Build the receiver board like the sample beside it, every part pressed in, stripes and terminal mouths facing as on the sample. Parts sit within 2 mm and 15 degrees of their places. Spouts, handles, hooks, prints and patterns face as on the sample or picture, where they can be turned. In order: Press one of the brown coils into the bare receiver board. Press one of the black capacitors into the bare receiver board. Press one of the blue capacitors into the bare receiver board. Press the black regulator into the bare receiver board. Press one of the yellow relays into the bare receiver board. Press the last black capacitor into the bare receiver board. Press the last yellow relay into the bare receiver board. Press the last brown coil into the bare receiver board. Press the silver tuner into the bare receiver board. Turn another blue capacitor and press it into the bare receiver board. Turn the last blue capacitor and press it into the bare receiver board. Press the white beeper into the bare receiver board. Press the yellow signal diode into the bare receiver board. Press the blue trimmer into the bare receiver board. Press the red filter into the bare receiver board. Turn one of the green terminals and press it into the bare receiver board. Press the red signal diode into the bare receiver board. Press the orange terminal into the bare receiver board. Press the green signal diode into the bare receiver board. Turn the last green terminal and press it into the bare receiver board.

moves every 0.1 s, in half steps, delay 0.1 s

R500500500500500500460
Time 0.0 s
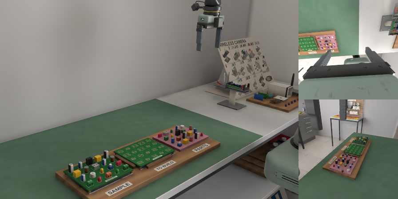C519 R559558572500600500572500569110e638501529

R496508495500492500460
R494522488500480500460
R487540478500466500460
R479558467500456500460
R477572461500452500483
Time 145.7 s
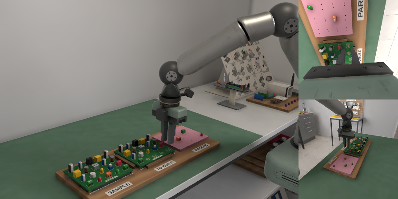C519 R518623500499600500569501428018e598520496

R579500575
R579500575
R579502575
R575506573
R562512561498502499500
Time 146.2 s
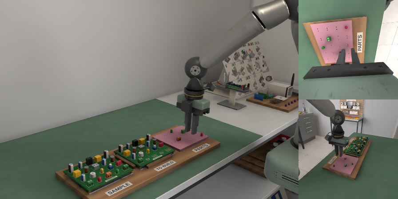C519 R543623523499600500569500428018e614508509

R544518542
R523518522501500498500
R508514509
R502508501
hold
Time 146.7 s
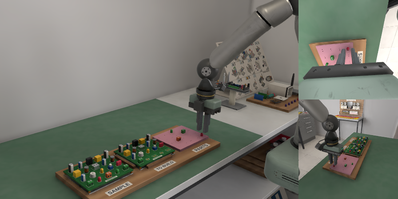C519 R551627531500600500569500427018e615507512

hold
hold
R499508502
R499514502
R500518500
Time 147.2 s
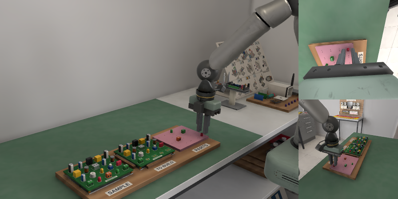C519 R551629531500600500569500427018e614508511

R500516500
hold
hold
R500500500500500500482
hold
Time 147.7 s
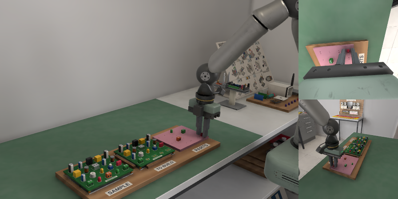C519 R551631531500600500569500428008e612509511

hold
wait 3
R500492500
R497480498
R485470487
R471466471
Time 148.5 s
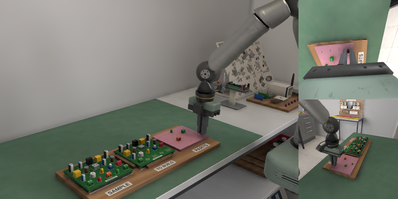C519 R550627529500600500569500427008e614508511

R448474449e486512472
R430486433
R421496425
R421500425
R421502425
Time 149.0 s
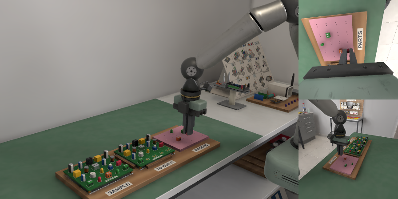C519 R531623512500600500569500427008e605514502

R421500425
R423500426
R423500426
R421502425
R425504427
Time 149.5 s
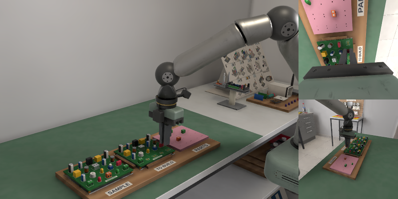C519 R512623493501600500569500428008e595524494

R440510443
R459512462
R479514482
R494516495
R500510500
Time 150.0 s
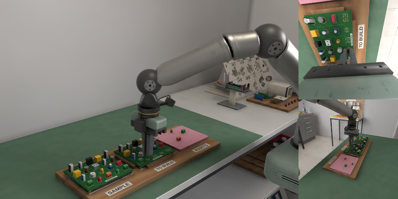C519 R500626482500600500569500428008e585536489

R500506500500498500500
hold
hold
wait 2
R502504501
R502508501
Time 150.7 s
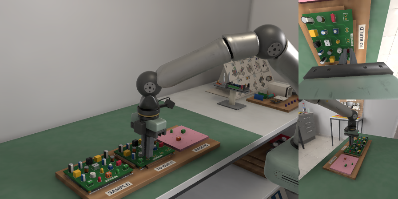C519 R500628482500600500570500428008e584537489

R500510500
R500512500
R500516500
R500516500
R500516500
hold
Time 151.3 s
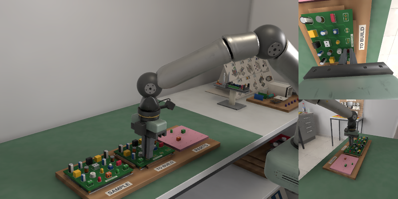C519 R500629482500600500570500428008e584537489

hold
R500506500
R501498498
R501496498
R501498498
R501502498
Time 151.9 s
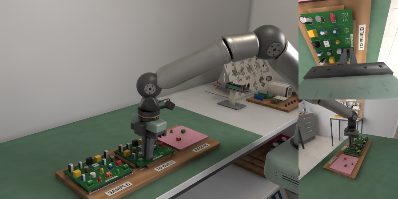C519 R500628482500600500570500428008e584537488

R501506498
R500508500
R500508500
R500506500
R500506500
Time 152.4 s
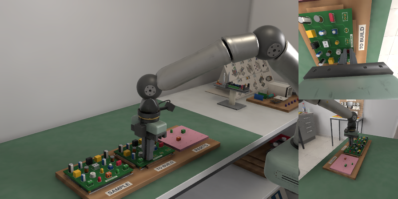C519 R500630482500600500570500428008e584537488

hold
hold
R500512500
R500518500
hold
R500516500
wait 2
R500508500
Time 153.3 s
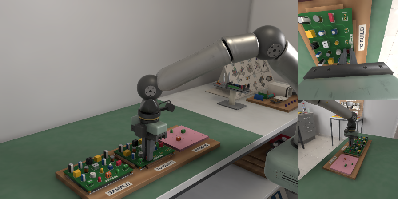C519 R500630482500600500570500428008e584538488

R500504500500500500510
R500502500
R500500500
hold
hold
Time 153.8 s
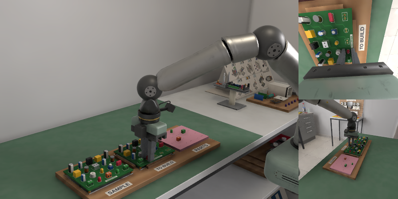C519 R500630482500600500570500428018e584537488

hold
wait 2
R502484501
R506472509
R523472532
R542482558
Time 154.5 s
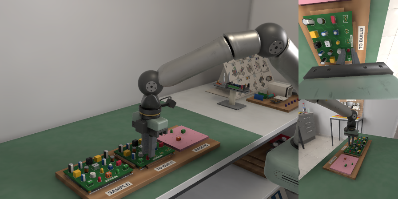C519 R501626483500600500570500428018e585536489

R551488570
R554496572
R554500572
R554500572501502498500
R554500572e529470524
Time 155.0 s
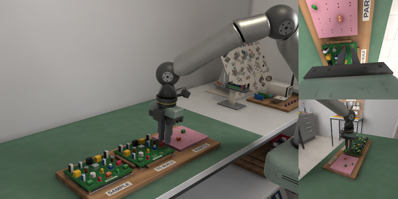C519 R516624503500600500569500428018e594523497

R552502571e528472523
R544506562
R535508551
R521510528
R510508513
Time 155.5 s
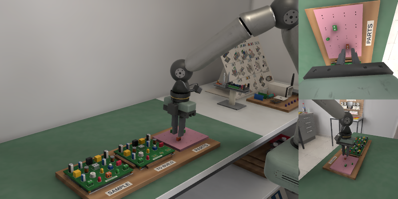C519 R528626519500600500569500428018e601516504

R503506502
R502502501
hold
hold
R498508499
R498516499
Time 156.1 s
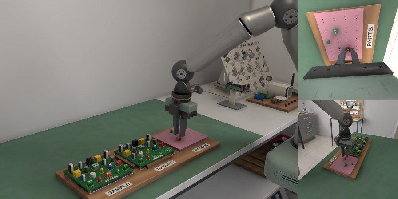C519 R528627520500600500569500428018e600516504

R500520500
R500518500
hold
hold
R500500500500500500482
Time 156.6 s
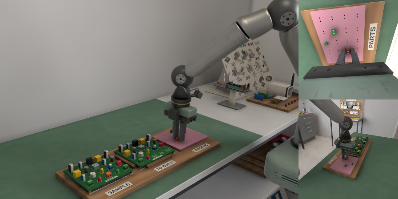C519 R528631520500600500569500428018e599518504

hold
hold
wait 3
R500492500
R498480499
R489470484
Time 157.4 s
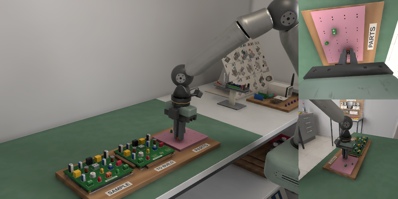C519 R528629520500600500569500428009e600517504

R478466466
R465474447
R456486435
R451496429
R451498429499500502500
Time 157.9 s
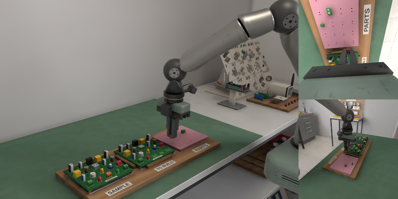C519 R518623505501600500569500428009e597521498

R452500427
R452504430
R460510440
R470514456500498500500
R483514475
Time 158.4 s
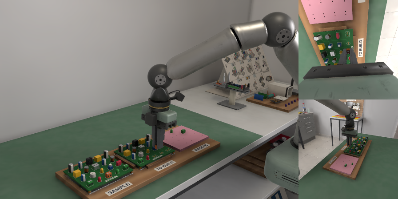C519 R507625488500600500569500428009e589530491

R493514492
R500510500499500502500
R502506501
R500502500
hold
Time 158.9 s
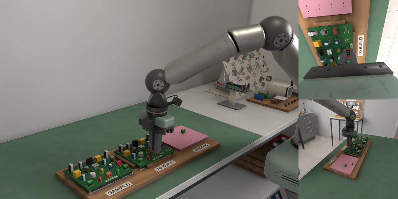C519 R506627487500600500570500428009e588531490

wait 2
R499502502
R499504502
R500508500
R502510501
R500512500
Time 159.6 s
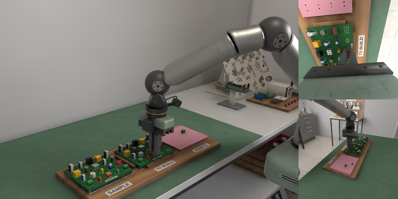C519 R506629487500600500570500428009e588531490

R500512500
hold
hold
R500514500
R500518500
R500520500
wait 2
R500512500
R500504500501500498510
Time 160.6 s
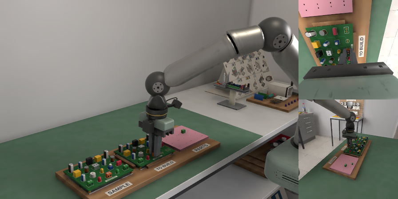C519 R506629487499600499570500428009e588532490

R500502500501500498509
R500500500500500500500
hold
hold
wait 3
R500494500
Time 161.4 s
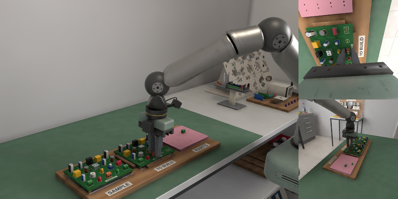C519 R506629487500600500570500428018e588532490

R500488500
R500486500
R500488500
hold
R500498500
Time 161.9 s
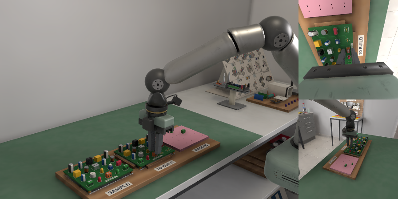C519 R506626487500600500570500428018e589531491

R500500500500500500482
hold
hold
hold
hold
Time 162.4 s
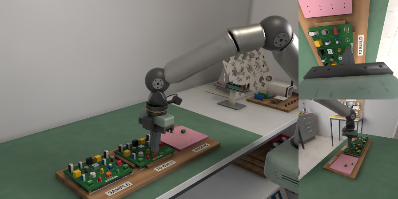C519 R506626487500600500570500428000e589531491

R500504500
R500508500
R500510500
R500512500
R500518500
R500522500
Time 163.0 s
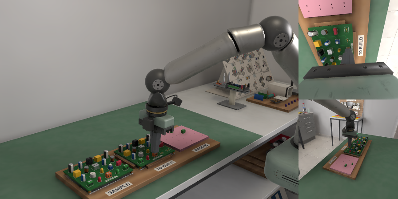C519 R506627487499600500570500428000e588531490

R500528500
R500534500
R500538500
R500542500
hold
hold
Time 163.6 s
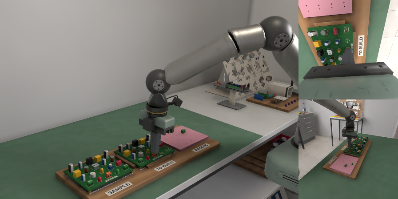C519 R506627487499600499570500428000e588531490

R500532500
R500524500
R500514500
R500504500
R500494500
R500486500
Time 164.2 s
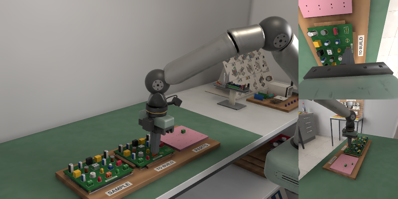C519 R506627487500600500570500428000e588531491

hold
R500496500
hold
hold
R501490506
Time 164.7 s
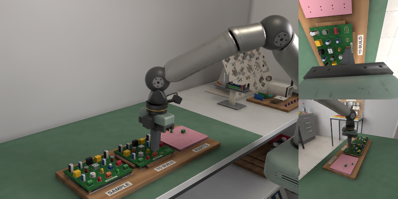C519 R506625487500600500570500428000e589530491

R504482515
R514488542
R525498571500500500518
R532500588
R533498597
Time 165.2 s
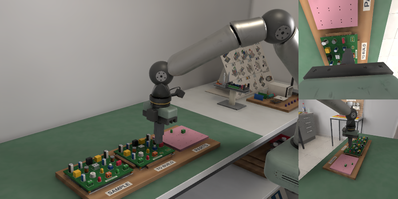C519 R510623499500600500570500428012e591526495

R534500599
R534502599
R534502599
R533504594
R527512577e501496523
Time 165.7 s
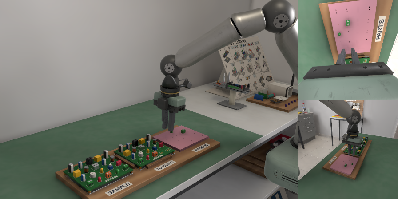C519 R519623526499600500570500428018e595520506

R518518556
R509516532
R505512514
R502508501
hold
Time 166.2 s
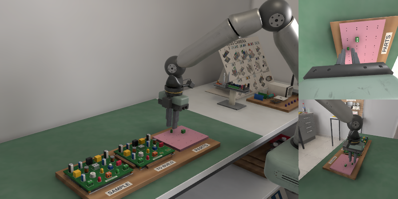C519 R523627537500600500570500428018e595519511

hold
R500500500
R500502500
R500508500
R500516500
R500518500
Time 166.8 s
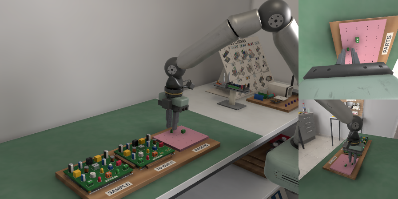C519 R523629537500600500570500428018e594520511

R500516500
R500510500
hold
hold
R500500500500502500482
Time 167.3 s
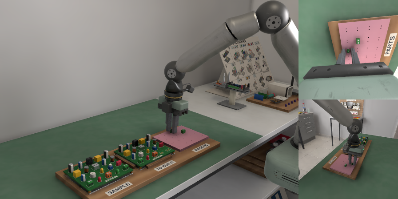C519 R523631537500600500570500428018e593521511

hold
hold
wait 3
R500490500
R500478497
R496468485
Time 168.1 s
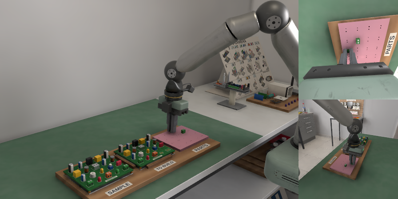C519 R523630537500600500569500428008e594520511

R489462464
R483470433501498498500
R477484406
R474494394
R474500394
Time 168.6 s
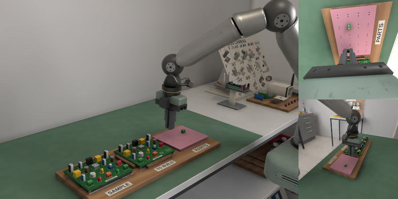C519 R519622520500600500570500428008e596520502

R473504395
R473506398
R479512420
R486520448
R493520475
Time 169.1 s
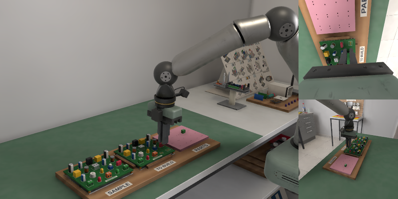C519 R512624496501600501570500428008e593525494

R498516493
R500510500
hold
R502502501
hold
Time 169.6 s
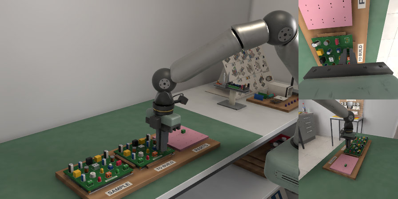C519 R512627492500600500569500428008e592527492

hold
hold
R497500500
R497502500
R499508502
R500510500
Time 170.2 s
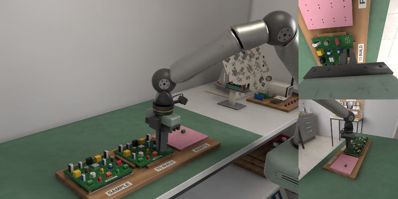C519 R511628493500600500570500428008e591527492

R500512500
R500512500
hold
hold
R498504499500500500510
R498500499
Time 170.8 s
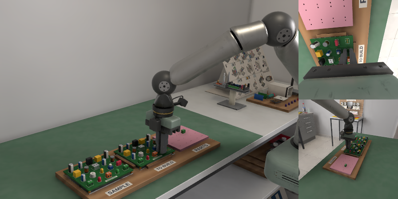C519 R511630493500600500570500428008e591528492

hold
hold
R500498500
hold
hold
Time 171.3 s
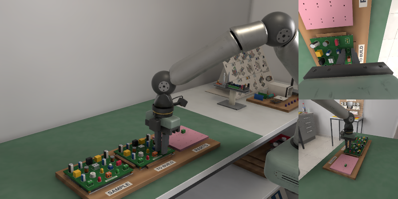C519 R511629493500600500570500428018e591528492

hold
R500486503
R506472509
R518470533
R532480561
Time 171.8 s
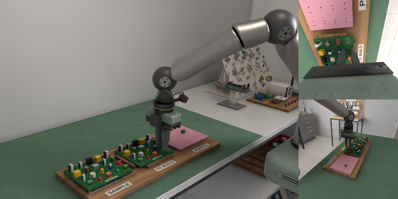C519 R513625496500600500570500428018e593525494

R539490581
R543496586
R546500589
R546500589
R546500589
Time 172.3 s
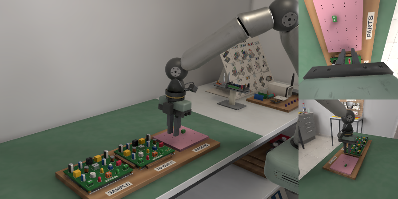C519 R525624519500600500570500428018e600517504

R543504586
R537510572
R528514553
R517514530
R506510512
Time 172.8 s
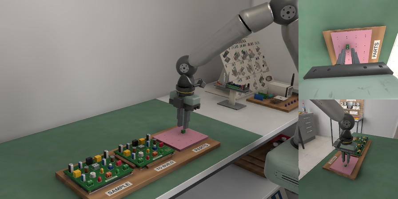C519 R534626536500600500570500428018e603514512

R500506503
hold
hold
hold
R500508500
R501516498
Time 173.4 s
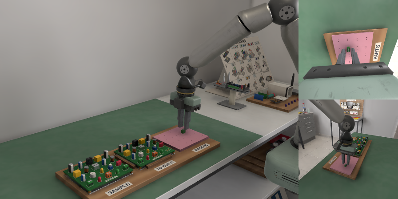C519 R534627537500600500570500428018e602514512

R501520498
R500516500
R500510500
hold
hold
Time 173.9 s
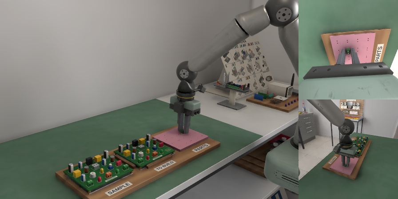C519 R534631537500600500570500428018e600516512

R499500502500500500482
hold
R500500500
hold
hold
hold
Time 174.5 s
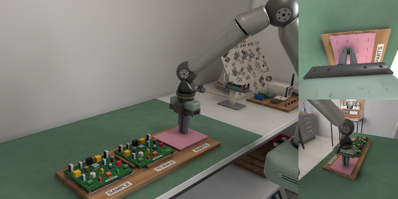C519 R534631537500600500570500428009e600516512

R500490500
R500480497500496500500
R495472486500472500500
R489470474500442500500
R483476465500414500500
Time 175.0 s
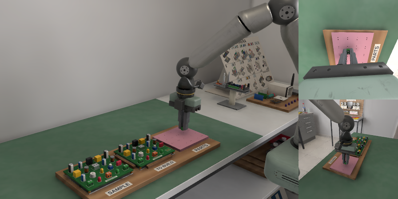C519 R533626534500600500584500445009e603514512

R481486459500396500500
R480492456500388500500
R482496454498386499500
R480498453498386499500e490506503
R479502455500386500500
